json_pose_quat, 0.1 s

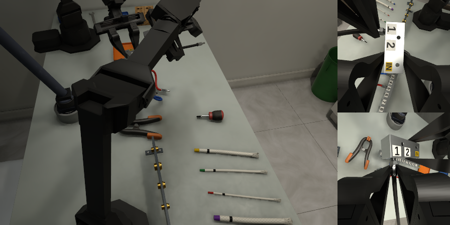R 280 -77 242, -42 32 -85, -16 89 42, 10. L 234 -38 232, 11 -69 -71, -98 -18 2, 30. Camera 151 -651 672, 20 62 -76, 95 -32 0
{"right": {"position": [0.280, -0.077, 0.242], "rotation": [0.197, 0.124, -0.953, -0.193], "gripper": 0.010}, "left": {"position": [0.234, -0.038, 0.232], "rotation": [0.250, 0.713, -0.590, 0.285], "gripper": 0.030}}

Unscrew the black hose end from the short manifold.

{"right": {"rotation": [0.207, 0.145, -0.908, -0.333], "gripper": 0.006}, "left": {"gripper": 0.026}}
